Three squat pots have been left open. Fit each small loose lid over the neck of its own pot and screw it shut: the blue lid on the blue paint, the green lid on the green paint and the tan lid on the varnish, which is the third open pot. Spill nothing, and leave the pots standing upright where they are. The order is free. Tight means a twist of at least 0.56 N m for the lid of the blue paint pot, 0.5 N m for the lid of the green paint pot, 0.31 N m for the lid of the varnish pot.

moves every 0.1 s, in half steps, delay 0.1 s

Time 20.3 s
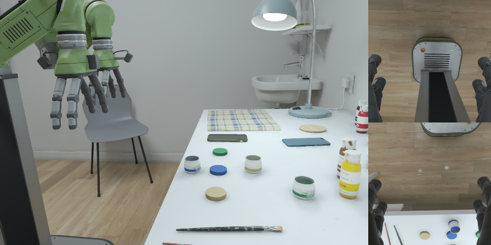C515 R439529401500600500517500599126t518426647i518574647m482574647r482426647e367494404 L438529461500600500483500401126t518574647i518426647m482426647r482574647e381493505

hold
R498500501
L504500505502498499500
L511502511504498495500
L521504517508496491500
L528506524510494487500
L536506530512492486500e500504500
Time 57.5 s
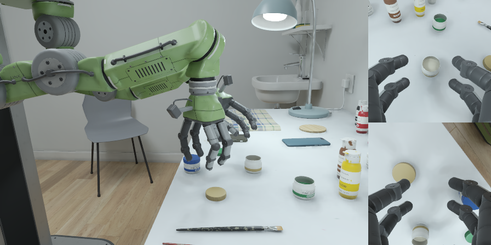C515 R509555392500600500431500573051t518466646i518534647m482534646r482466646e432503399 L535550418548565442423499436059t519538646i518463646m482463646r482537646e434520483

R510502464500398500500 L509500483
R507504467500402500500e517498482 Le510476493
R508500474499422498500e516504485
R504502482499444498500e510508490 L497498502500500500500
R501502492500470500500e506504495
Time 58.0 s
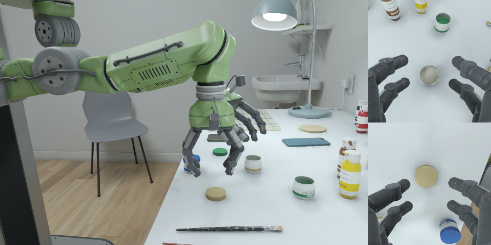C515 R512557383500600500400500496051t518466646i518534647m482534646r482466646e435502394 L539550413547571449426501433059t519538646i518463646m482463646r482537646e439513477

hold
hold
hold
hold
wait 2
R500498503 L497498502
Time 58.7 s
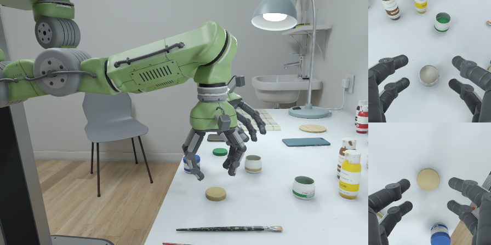C515 R512557382500600500402500482051t518466646i518534647m482534646r482466646e436503394 L538551413547572449426500433059t519538646i518463646m482463646r482537646e439513477

hold
R497498502
hold
L500500500
L505512496
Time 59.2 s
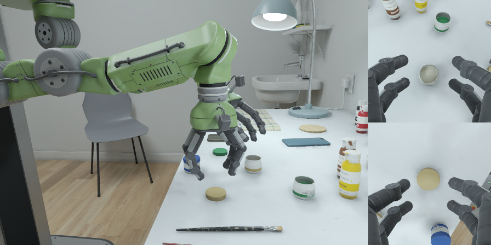C515 R512557382500600500402500483051t518466646i518534647m482534646r482466646e436502394 L538551413547572449426500433059t519538646i518463646m482463646r482537646e438514477

L508528491
L512544486
L513550485
L510544487
L506530491
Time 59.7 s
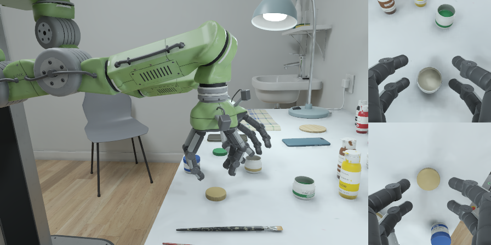C515 R512557382500600500402500483051t518466646i518534647m482534646r482466646e436503394 L542561410547572449426500433059t519538646i518463646m482463646r482537646e441514475

L500514497
hold
hold
Lt500497500i500503500m500503500r500497500
Lt500492500i500508500m500508500r500492500
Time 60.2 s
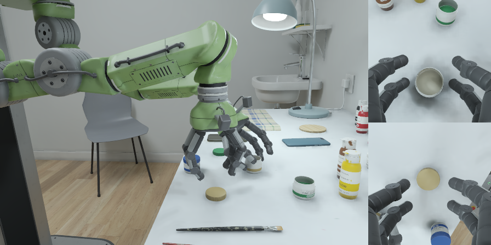C515 R512557382500600500402500483051t518466646i518534647m482534646r482466646e436503394 L542564409547572449426500433059t519538646i518463646m482463646r482537646e442515474

Lt500488500i500512500m500512500r500488500
Lt500488500i500512500m500512500r500488500
Lt500497499i500505499m500505499r500495499
Lt500492498i500513497m500513497r500487497
Lt500487496i500520493m500522493r500479493
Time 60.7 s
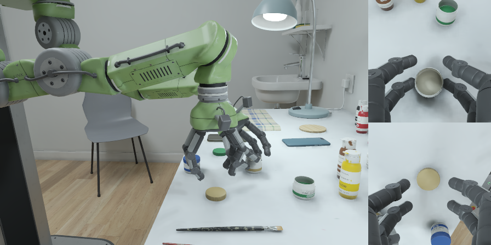C515 R512557382500600500402500483051t518466646i518534647m482534646r482466646e436503394 L542564409547572449426500433034t519526646i518475646m482473646r482526646e442515474

Lt500483494i500524491m500526490r500474490
Lt500488496i500516494
Lt500509504i500486506m500502501r500498501
Lr500498501
Lm500503501r500497501
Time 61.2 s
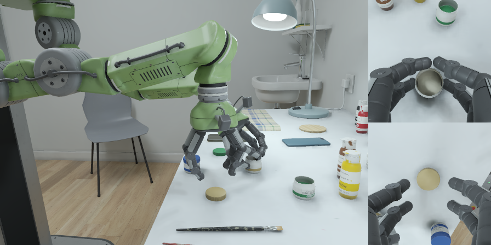C515 R512557382500600500402500483051t518466646i518534647m482534646r482466646e436503394 L542564409547572449426500433010t519515644i518490643m482474647r482526646e442515474

Li500492502m500505500
Lr500495499
Lm500506499r500494499
Lm500507498
Lr500493499
Lm500508498
L499500498m500508498r500492498
hold
Lm500509498r500491498
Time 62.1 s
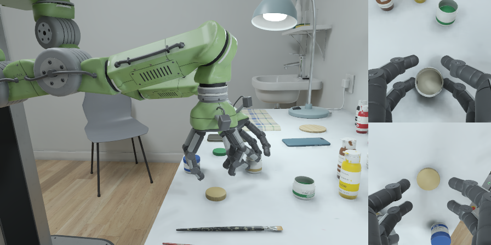C515 R512557382500600500402500483051t518466646i518534647m482534646r482466646e436502394 L542563409547572449426500433029t519523647i518477647m482474647r482526648e443515474

L498500501m500509497r500491498
Lm500510497r500490498
L498490501
L498470501m500511497r500489497
L489452509500502500500
L471448525500508500500m500512497r500488497
L453462541500512500500
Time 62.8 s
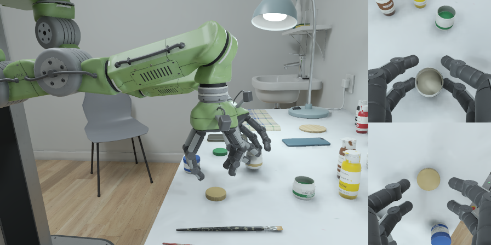C515 R512557382500600500402500483051t518466646i518534647m482534646r482466646e436502394 L542559409547572449426500433029t519523647i518477647m482474647r482525647e442514475

L445478553500514500500m500513496r500488496
L438494557498516501500r500487496
L438498557498518501500
L437500559500518500500m500514496
L437498559500518500500r500486496
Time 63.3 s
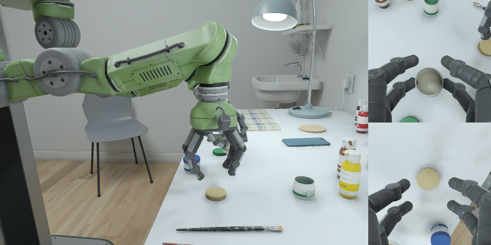C515 R512557382499600500402500483051t518466646i518534647m482534646r482466646e436502394 L528554422540571443418500443029t519523647i518477647m482475647r482525647e431519485

L435500557501518502500m500515496
L437498556501518502500
L440510553500516500500r500485495
L448526547498514501500m500516495
L463538534500510503500r500484495
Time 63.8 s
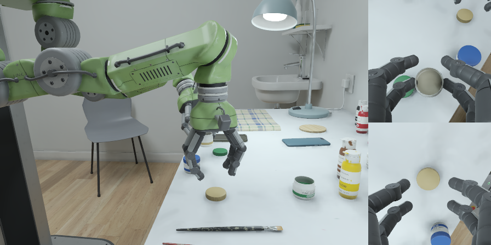C515 R512557382499600500402500483051t518466646i518534647m482534646r482466646e436502394 L512554436532572438411501455029t519523647i518477647m482475647r482525647e418523493

L482540516501506502500m500517495
L495534504r500484495
L498524501m500518495
L498512501r500483495
Lm500518494
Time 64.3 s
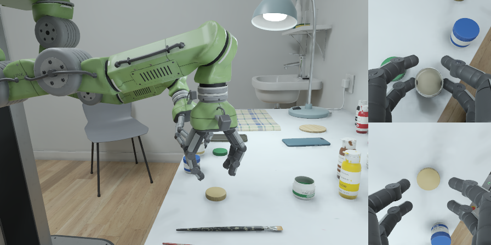C515 R512557382500600500402500483051t518466646i518534647m482534646r482466646e436502394 L507563440528572436408500460029t519523647i518477647m482475647r482525647e414527496

Lm500519494
Lr500482494
hold
Lt500506500i500494500m500514495r500487495
Lt500512500i500489500m500507496r500494496
Li500489500m500505496r500497497
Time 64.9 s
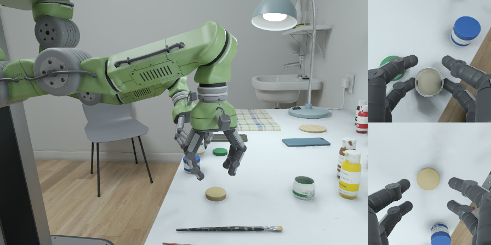C515 R512557382500600500402500483051t518466646i518534647m482534646r482466646e436502394 L507564440528572436408500460035t519525647i518475647m482475647r482525646e414527496

Lm500503497r500498498
Lm500501498r500499499
Lm500499499r500500499
Lm500498500r500502500
Lm500497501r500503500
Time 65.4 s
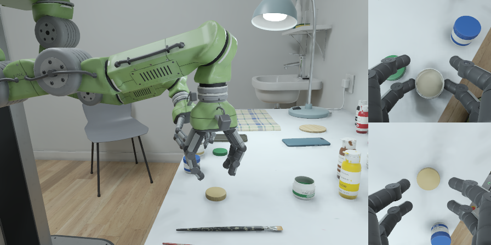C515 R512557382500600500402500483051t518466646i518534647m482534646r482466646e436502394 L507564440528572436408500460053t519534647i518466647m482473644r482527645e414527496

Lm500495502r500504501
Lm500493502r500506502
hold
Lm500496501r500504501
hold
